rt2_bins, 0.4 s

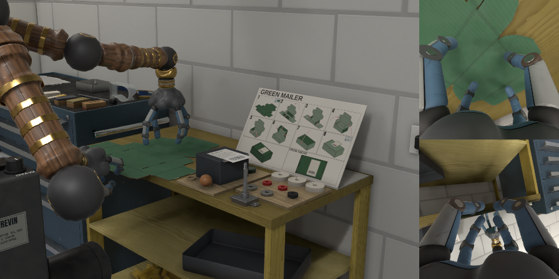R 492 -12 5, 74 46 -49, 8 66 75, 35, tips 0 -27 179, 27 0 179, 0 27 179, -27 0 179. L 820 137 45, 0 0 -100, -9 100 0, 94, tips 0 58 185, 98 0 179, 0 -55 182, -78 0 180. Base. Camera -286 -1484 573, 60 75 -27, 78 -63 0

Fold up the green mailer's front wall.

0 141 135 124 134 102 135 209 128 128 128 128 128 128 128 128 128 128 128 128 141 166 112 128 128 128 157 128 120 124 128 128 128 128 131 126 128 128 127 128 128 128
